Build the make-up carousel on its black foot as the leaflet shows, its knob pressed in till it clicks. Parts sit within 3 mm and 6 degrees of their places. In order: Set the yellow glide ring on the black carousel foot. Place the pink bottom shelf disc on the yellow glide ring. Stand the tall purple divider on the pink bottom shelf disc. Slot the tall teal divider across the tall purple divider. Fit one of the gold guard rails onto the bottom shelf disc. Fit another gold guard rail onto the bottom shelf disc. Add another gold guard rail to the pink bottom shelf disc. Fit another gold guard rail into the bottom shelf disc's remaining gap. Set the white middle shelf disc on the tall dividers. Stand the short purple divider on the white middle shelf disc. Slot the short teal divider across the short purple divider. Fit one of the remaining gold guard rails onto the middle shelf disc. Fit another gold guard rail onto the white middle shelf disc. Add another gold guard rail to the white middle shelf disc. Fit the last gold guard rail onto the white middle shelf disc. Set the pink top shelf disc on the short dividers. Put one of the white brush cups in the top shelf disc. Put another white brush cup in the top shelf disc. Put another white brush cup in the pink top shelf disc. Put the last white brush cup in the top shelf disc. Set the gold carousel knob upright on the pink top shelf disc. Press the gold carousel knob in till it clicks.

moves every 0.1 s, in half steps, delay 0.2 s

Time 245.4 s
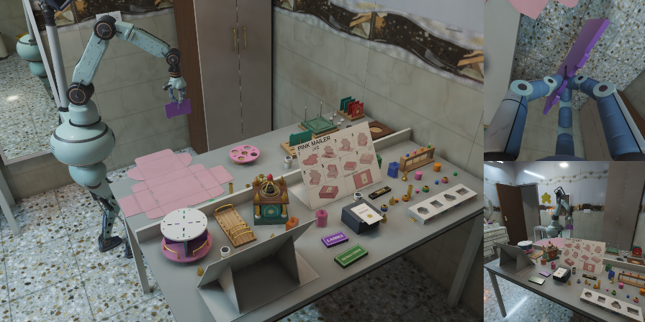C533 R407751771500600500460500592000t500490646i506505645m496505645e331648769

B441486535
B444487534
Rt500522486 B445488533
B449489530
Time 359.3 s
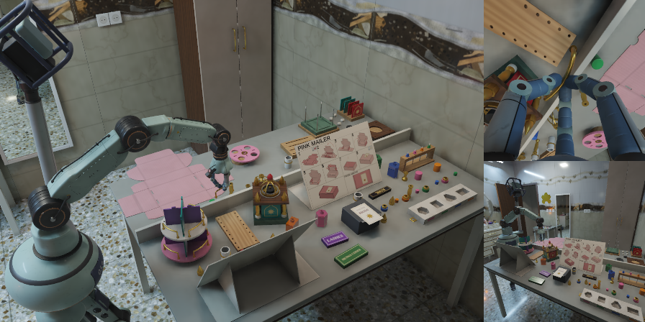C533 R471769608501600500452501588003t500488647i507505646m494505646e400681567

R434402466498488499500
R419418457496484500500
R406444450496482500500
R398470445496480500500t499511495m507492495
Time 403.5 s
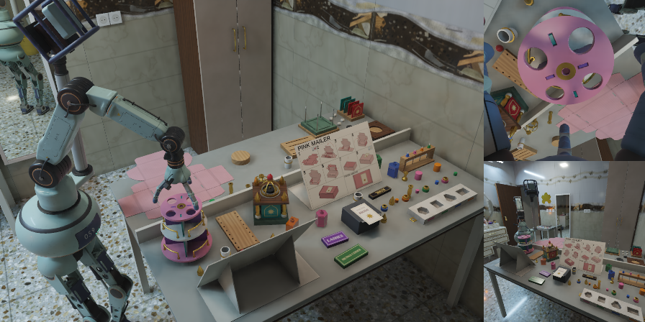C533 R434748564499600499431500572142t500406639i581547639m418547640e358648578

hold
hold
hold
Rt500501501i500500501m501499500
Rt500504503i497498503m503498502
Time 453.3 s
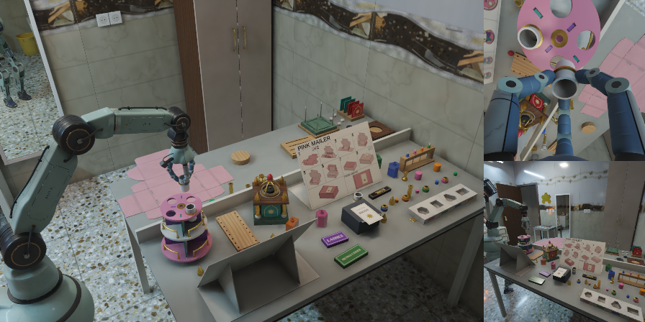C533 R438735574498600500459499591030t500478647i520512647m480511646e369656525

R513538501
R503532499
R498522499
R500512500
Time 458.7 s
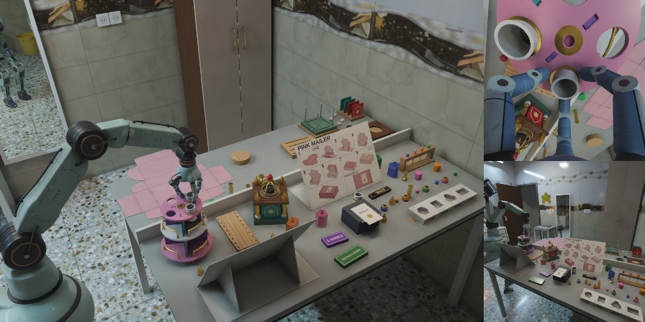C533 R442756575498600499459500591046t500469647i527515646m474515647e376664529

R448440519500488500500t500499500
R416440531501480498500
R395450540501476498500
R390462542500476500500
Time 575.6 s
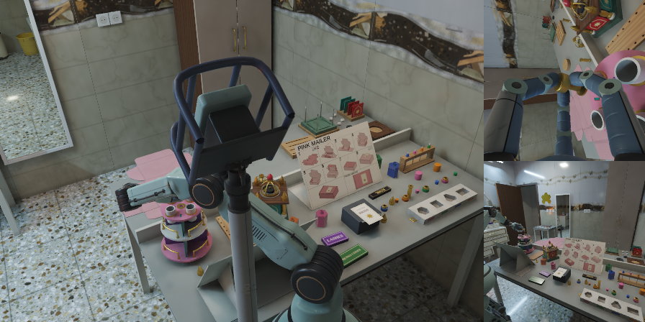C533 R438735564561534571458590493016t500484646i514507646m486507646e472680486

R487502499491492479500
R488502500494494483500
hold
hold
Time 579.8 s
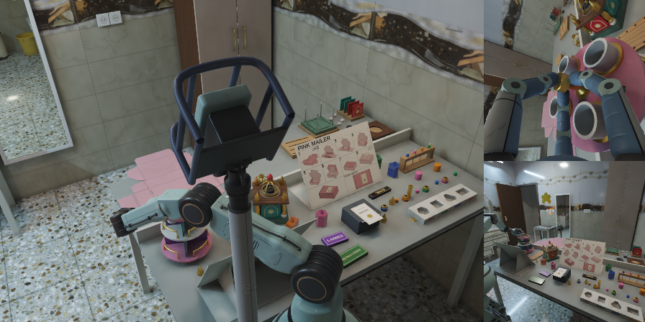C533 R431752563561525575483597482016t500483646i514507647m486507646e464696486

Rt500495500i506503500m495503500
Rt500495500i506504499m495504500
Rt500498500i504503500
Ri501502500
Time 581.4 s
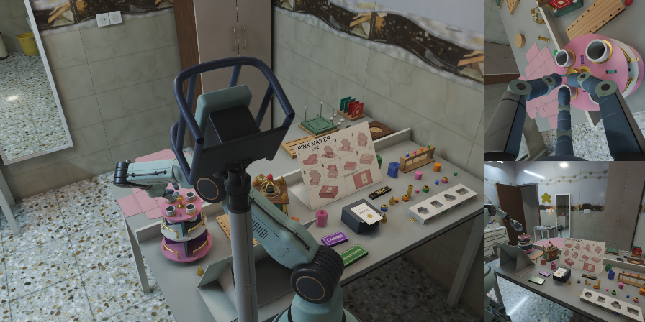C533 R429738560542575551451567443009t500489646i510506647m488507647e476675487

R514494517453500543500t500505500i495497499m504498500
R511496513460500535500m504497500
R509496512466500529500m505497499
R506500510471500523500t500505498i494496497m505497498
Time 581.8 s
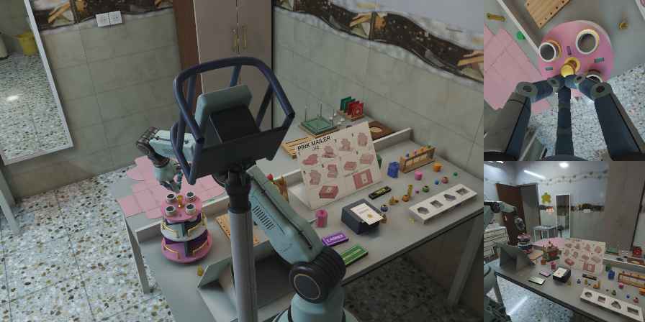C533 R432737563516597520438525426000t500493647i506504648m492505647e487669495

R505500507479500518500t500506497i493495496m506497496
R503500504487500511500
Rm505497497
hold
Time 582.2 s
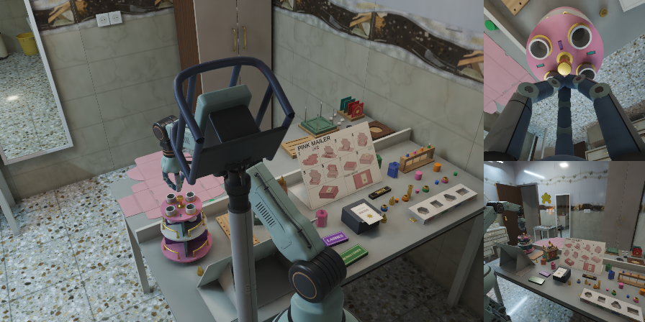C533 R432737565500600501436501423000t500494647i506504648m493504647e492670502

hold
Ri493496496
hold
R502512501i494496496
R502530501499502497500t500505497
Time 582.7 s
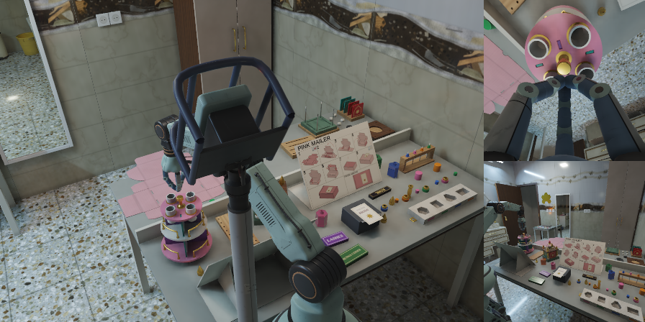C533 R432737565499600500436500423000t500494647i506505648m493505647e493671502

R502538501t500504497
R500534500
R503522499
hold
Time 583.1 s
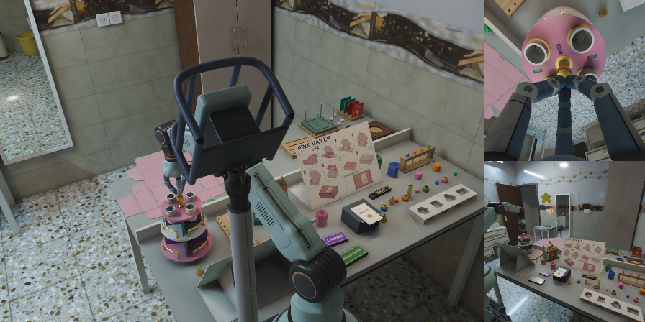C533 R433743565501600500435500424000t500494647i506504647m493504647e492672503

R500502500i494497497
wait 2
R500502500t500504498
R500508500
R500514500i495497497
R500516500
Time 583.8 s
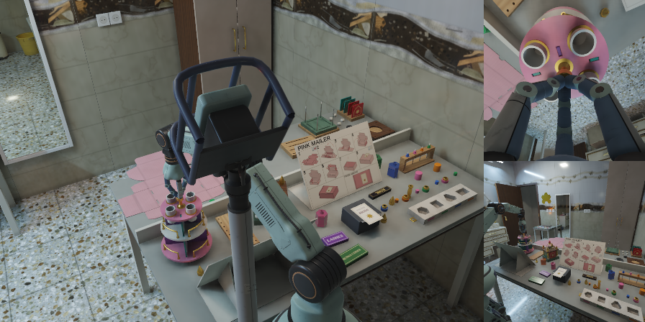C533 R433745565501600500435500424000t500493647i506504647m493504647e492672503

R499520502t500510494i487493492m513493492
R499520502t500523484i472484476m528484477
R499522502t500534473i461478457m538478459
Rt500535472i460477455m539478457
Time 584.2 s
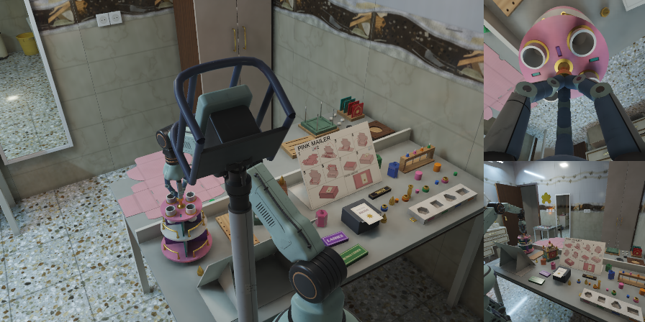C533 R433746565500600500435500424000t500493646i505504647m493504646e492672503

R499520502
Rt500533473
Ri461475456
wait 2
R499522502t500534473
R499528502
R499532502
R499534502
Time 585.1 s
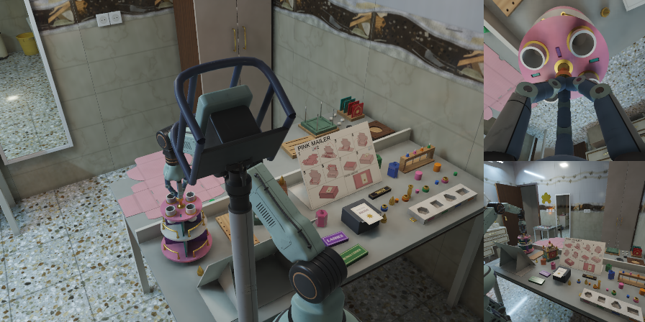C533 R433746565500600500435500424000t500496645i503504645m494503645e492672503

hold
R499534502
R499536502
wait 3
R495510504
R495480504t500532474i462476458m538478459
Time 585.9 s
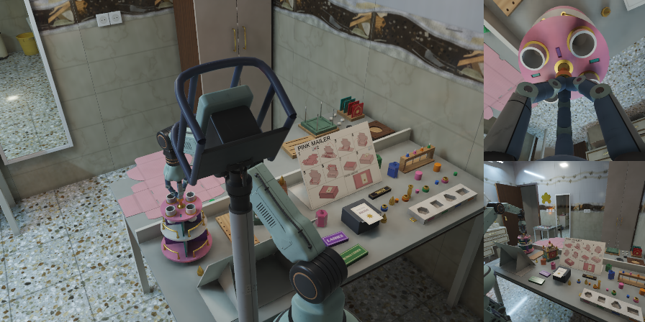C533 R433746564500600501435500424000t500496645i503505645m494503645e492672503

R501442498t500515488i477484478m524487479
R513416484t500482501i509502498m491506499
R525424472t500454503i543523502m458525502
R530444466t500450502i545525502m455527502
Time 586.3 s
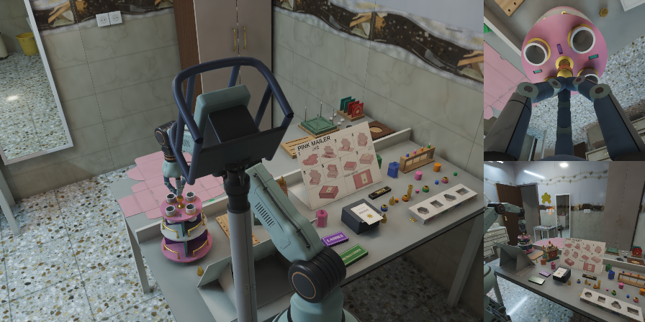C533 R433741565501600500435500424000t500495646i504504646m494503646e493671503

R529464468498498499500t500463500i538522501
R524476474t500484498
R515490485
R505498496
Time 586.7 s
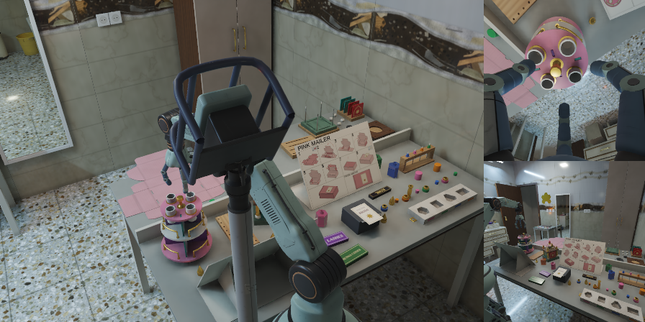C533 R439727558500600500435500424090t500446648i544525648m454526648e499661496

Rm499501500
hold
hold
hold
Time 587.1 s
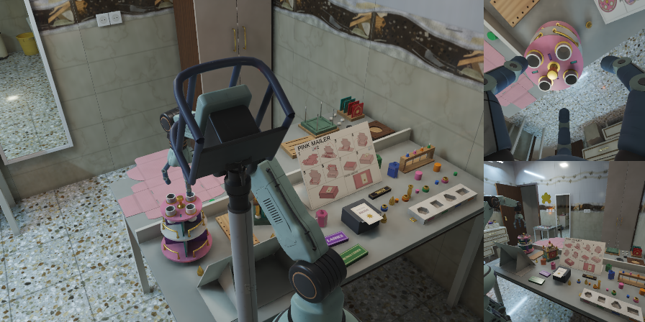C533 R441726556501600499436500423103t500441647i552530647m448529647e501659495

hold
hold
hold
hold
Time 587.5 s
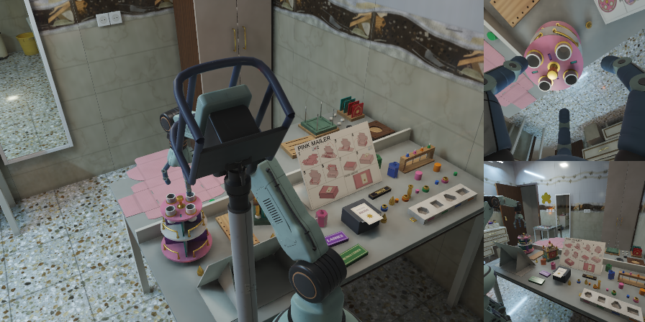C533 R441726556501600499436500423103t500441647i552530647m448530647e500659495

hold
hold
hold
hold
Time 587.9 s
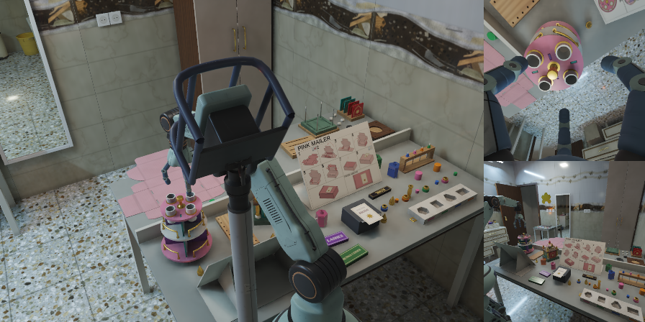C533 R441726557501600499436500423103t500441647i552530647m448530647e500659495

done
